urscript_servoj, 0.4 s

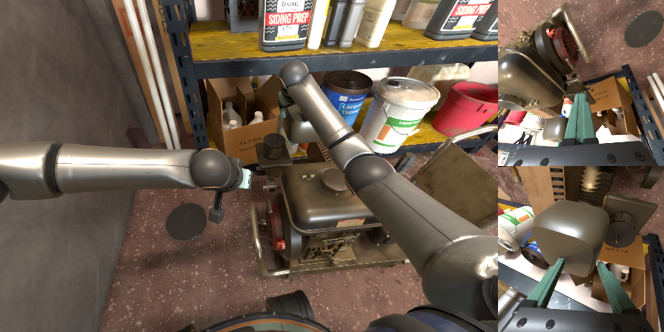R joints 61 20 -29 64 8 -88 14, 676 -348 647, 50 -38 -78, 16 93 -34, 65. L joints 94 7 -106 100 -122 55 -102, 454 -112 600, 44 -38 -82, 52 85 -12, 0. Torso joints 20. Camera 117 -22 1040, 66 -19 -73, -28 -96 0
servoj([1.0572, 0.3493, -0.5031, 1.1095, 0.1456, -1.5428, 0.2423]) # right
rq_move(49) # right
servoj([1.6434, 0.1268, -1.8449, 1.7457, -2.1235, 0.9615, -1.7879]) # left
rq_move(255) # left
set_torso([0.020])

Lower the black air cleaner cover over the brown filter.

servoj([1.0606, 0.3457, -0.5058, 1.1078, 0.1415, -1.5432, 0.2434]) # right
rq_move(76) # right
servoj([1.4411, 0.1710, -1.9475, 1.6953, -2.6325, 0.7325, -1.7401]) # left
rq_move(254) # left
